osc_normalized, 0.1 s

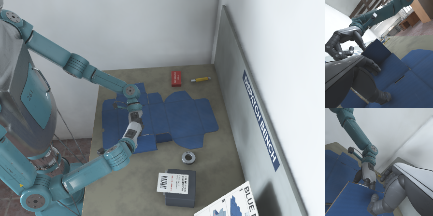R 488 -137 122, 23 41 -88, 43 77 47, 26, tips 17 18 106, 16 75 107, 6 43 74. L 476 -116 34, 2 -41 -91, -4 91 -41, 63, tips 14 -8 124, 21 -87 125, 4 -85 125. Base. Camera 514 -794 1046, 8 64 -76, 99 -16 -3

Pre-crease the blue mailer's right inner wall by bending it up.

[0.004, -0.058, 0.001, -0.006, 0.007, 0.000, 0.48, 0.000, 0.000, 0.000, 0.000, 0.000, 0.000, 0.000, 0.000, 0.000, 0.000, 0.000, 0.000, 0.000, 0.000, 0.000, -0.40, 0.000, 0.000, 0.000, 0.000, 0.000, 0.000, 0.001, -0.006, 0.000, 0.000, 0.000, 0.000]
